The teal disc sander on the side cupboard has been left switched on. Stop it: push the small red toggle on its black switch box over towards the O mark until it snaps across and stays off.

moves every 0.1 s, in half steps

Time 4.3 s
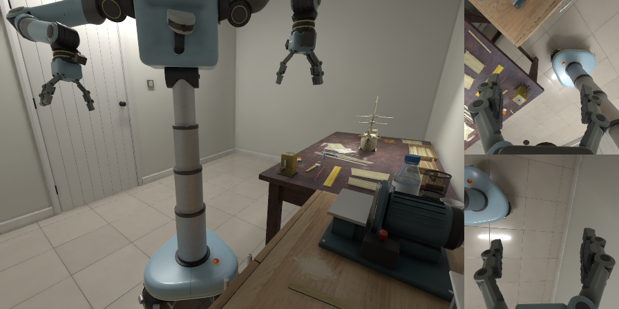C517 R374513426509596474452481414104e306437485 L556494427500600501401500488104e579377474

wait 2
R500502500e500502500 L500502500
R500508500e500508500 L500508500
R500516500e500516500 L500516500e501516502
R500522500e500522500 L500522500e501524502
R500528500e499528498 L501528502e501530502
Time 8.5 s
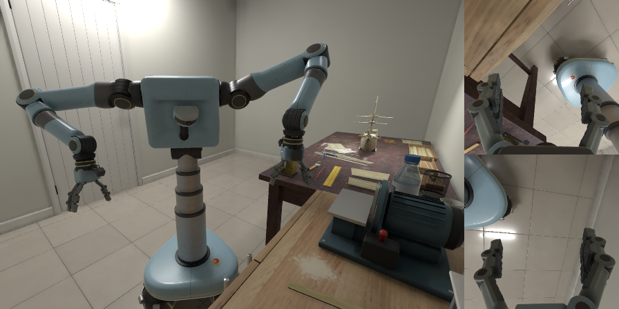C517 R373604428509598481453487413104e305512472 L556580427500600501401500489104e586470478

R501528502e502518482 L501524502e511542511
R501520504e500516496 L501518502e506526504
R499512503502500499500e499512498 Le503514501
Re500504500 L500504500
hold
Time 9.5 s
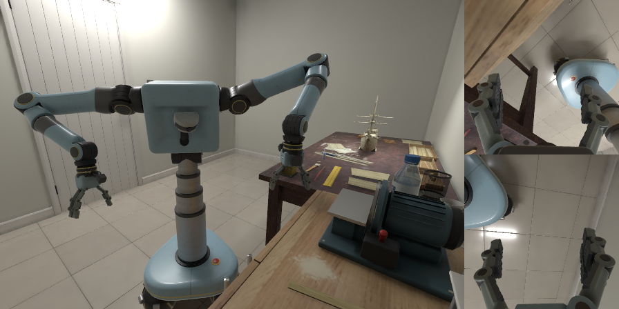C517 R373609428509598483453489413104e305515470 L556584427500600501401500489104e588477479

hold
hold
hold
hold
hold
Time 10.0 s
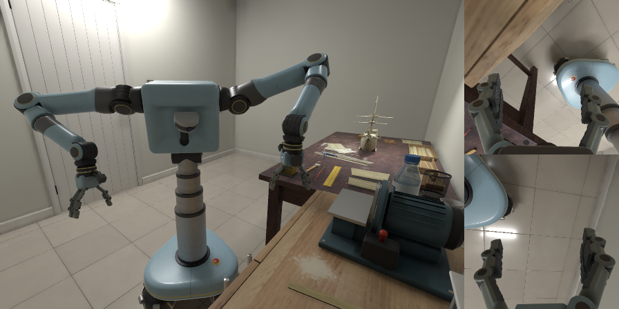C517 R373609429509598483453489413104e305515470 L556584427500600501401500489104e588477479

hold
hold
hold
L495484493494498500479
L492468486487496499460
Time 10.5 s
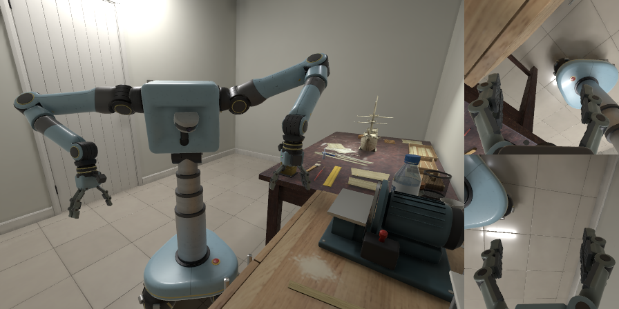C517 R373609428509598483453489413104e305515470 L555583426500600499401500488103e588477481

L490454480478496500460
L488448475475494501460
L488450468472494500460
L489454466471494498460e519590544
L490458463471494498466e515598535
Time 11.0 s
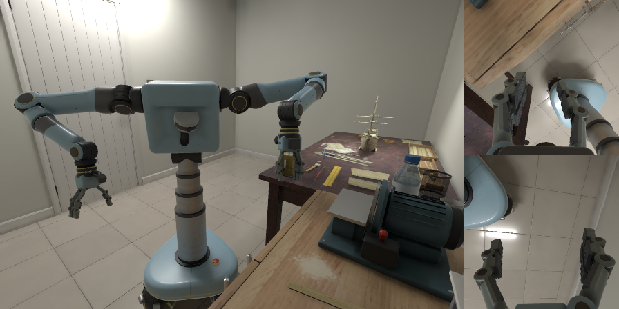C517 R373609428509598483453489413104e305515470 L552570419501597477401497483040e595495496

L493462460471492498460e510606520
L497466452470490499500e500646506
L495468442468490499500e486674490
L497472435465488498500e464684467
L497474430465484498500
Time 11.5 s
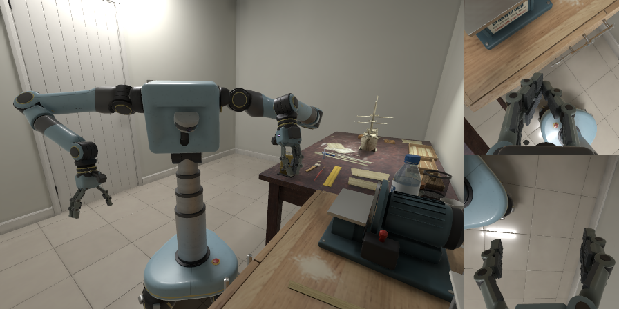C517 R373609429509598483453489413104e306515469 L551561406505587451403492477000e593533496

L496476427467480498500
L496478422470478499500
L495476419473474497500
L493474419480470497500
L490472423486470497500
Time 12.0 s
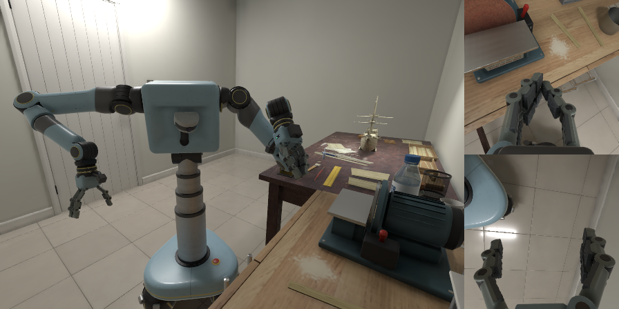C517 R373609429508598483453489413104e306515469 L550555384518572433410485460000e561573471

L493470426492468495500
L499468430497466493500
L500466432503466492500
L502470433509466490500
L504476438515466490500
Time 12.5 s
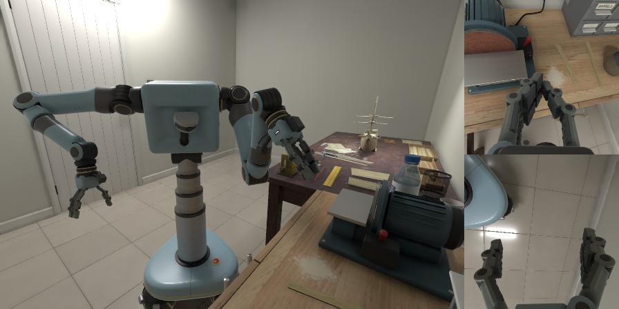C517 R373609429508598483453489413104e305515469 L549546365540570441424490436000e524573441

L506482442517468489500
L507488446517470487500
L506496448518472487500
L506504453520472486500
L507508457520474484500
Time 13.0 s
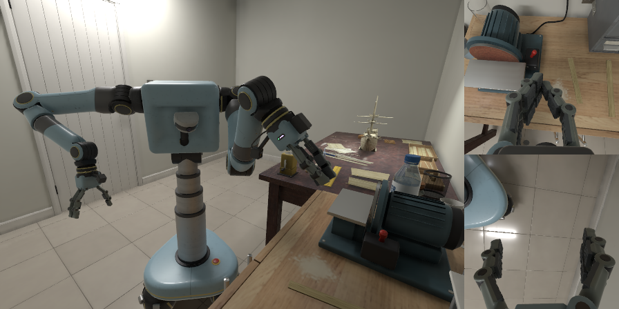C517 R373609429508598483453489413104e305515469 L551544351561572468445510417000e510557426

L507512463518476485500
L506512470515478484500
L507512478513482484500
L503510486510488488500
L503506490505492492500
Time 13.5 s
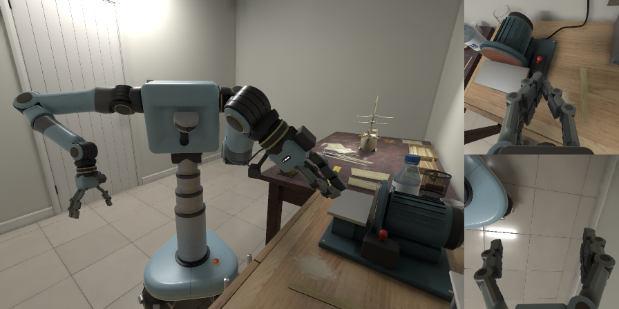C517 R373609428509598483453489413104e305515469 L552547343575566490464528411000e507546419

L502504495502496495500
hold
hold
hold
hold
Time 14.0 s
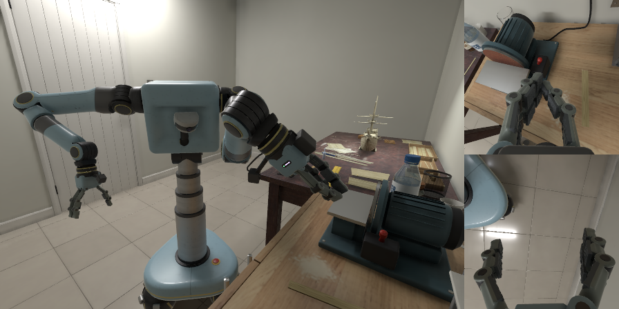C517 R373609429509598483453489413104e305515469 L552548343576564492466530411000e507545419

hold
hold
hold
hold
hold
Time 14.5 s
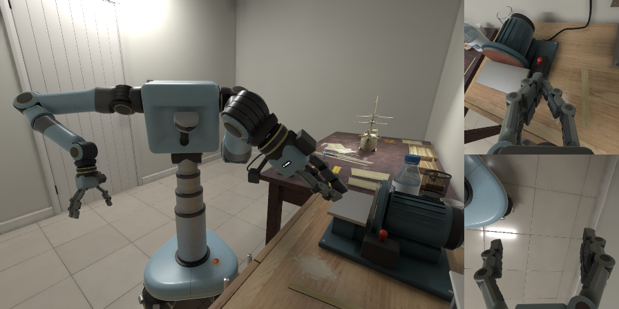C517 R373609428509598483453489413104e305515469 L552548343576564492466530411000e507545419

hold
hold
hold
hold
hold
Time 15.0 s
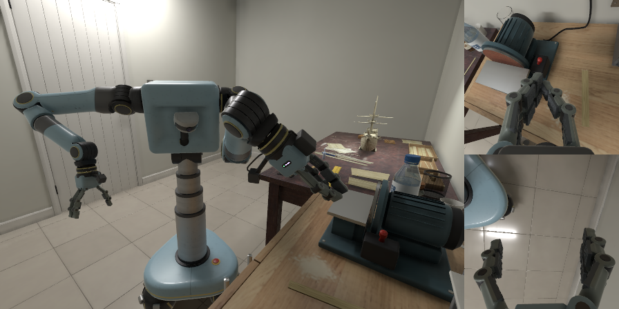C517 R373609428509598483453489413104e305515469 L552548343576564492466530411000e507545419

hold
hold
hold
hold
hold
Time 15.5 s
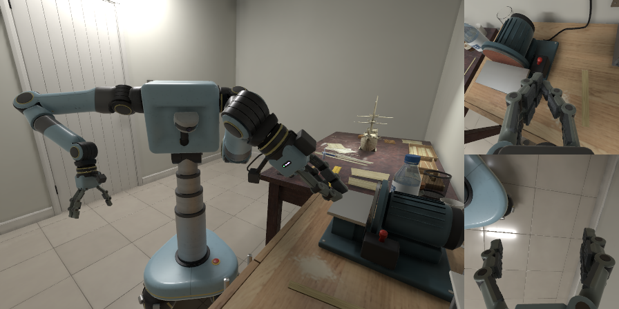C517 R373609428509598483453489413104e305515469 L552548343576564492466530411000e507545419

hold
hold
L513514489
L528530479
L542544469
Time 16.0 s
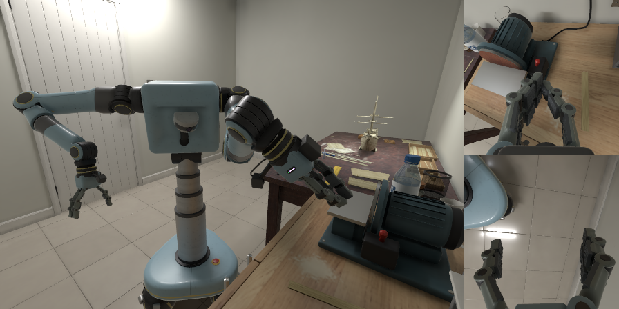C517 R373609429509598483453489413104e305515469 L555551340576564493466530411000e509543418

L549550466
L556552466
L558550472
L554542484
L549534494
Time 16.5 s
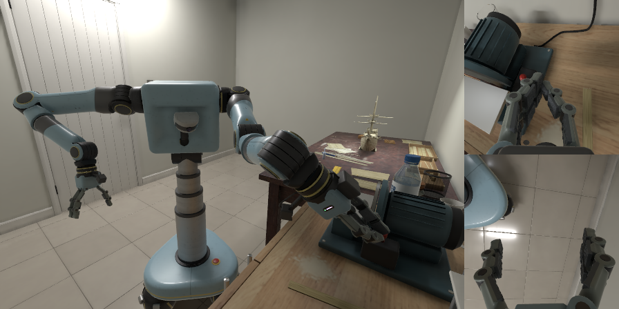C517 R373609428509598483453489413104e305515469 L570564333576564493467530411000e518536416

L541522506
L534510515
L525504520
L519500523
L517498521
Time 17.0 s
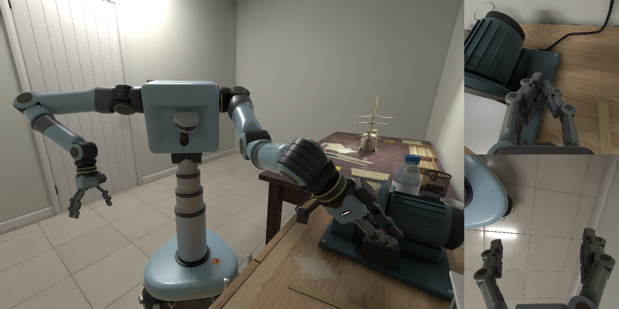C517 R373609429509598483453489413104e305515469 L577568336576565492466529411000e522542419

L519496523
L519498523
L515502516502500499500
L507500506
hold
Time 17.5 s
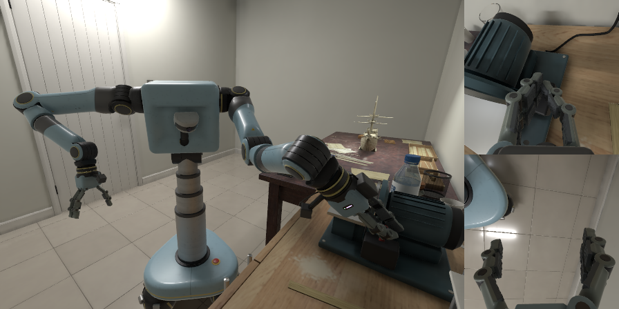C517 R373609428509598483453489413104e305515469 L581567340576565492465530411000e525547421

hold
L501498502
L488492490
L469484475500500500540
L443468464500500500540
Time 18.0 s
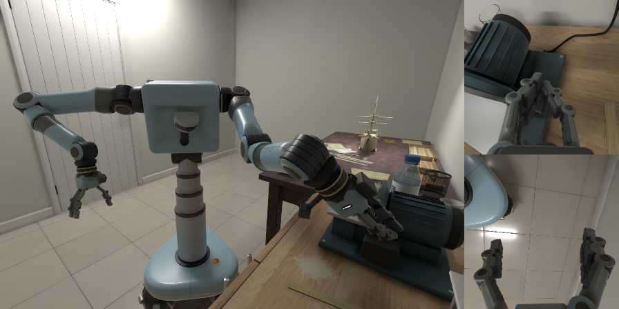C517 R374609428509598483453489413104e306515469 L578566337576564492466530411000e523543419

L424454465500500500540
L416442476500500500540
L418440488500500500540
L430444497500500500540
L441452503500500500540
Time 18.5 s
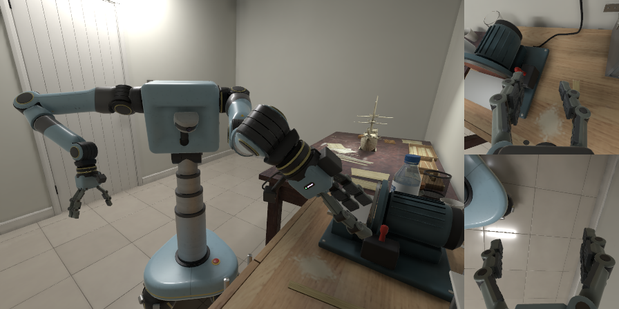C517 R373609429508598483453489413104e305515469 L557552332576564492466530411061e511531414

L455462506500500500540
L471474507500500500529
L485486506
hold
hold
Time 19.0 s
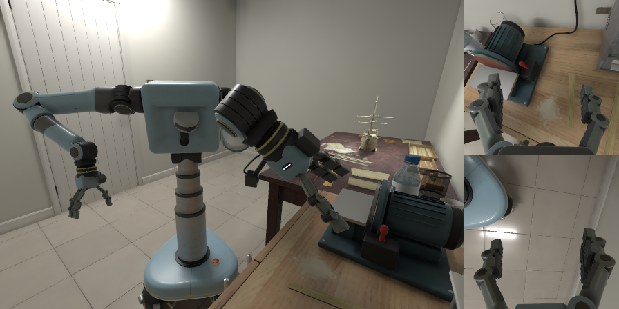C517 R373609429509598483453489413104e305515469 L550546333576564492465530411104e507531414

L502500499
hold
hold
hold
hold
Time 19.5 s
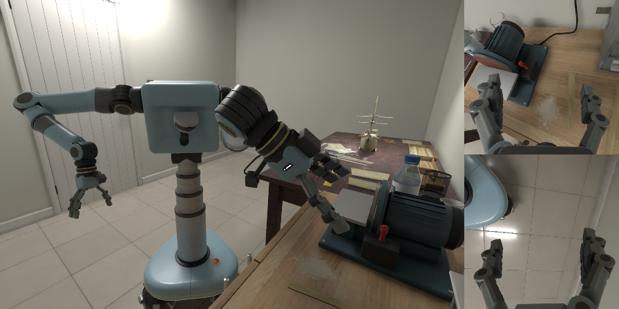C517 R373609428509598483453489413104e305515469 L550546333576564492466530411104e507531414

hold
hold
hold
hold
hold
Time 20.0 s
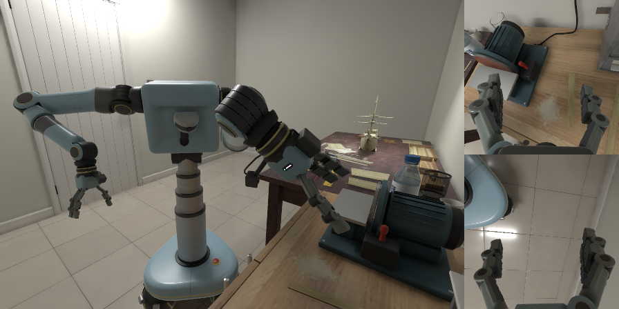C517 R373609428509598483453489413104e305515469 L550546333576564492465530411104e507531414

hold
hold
hold
hold
hold
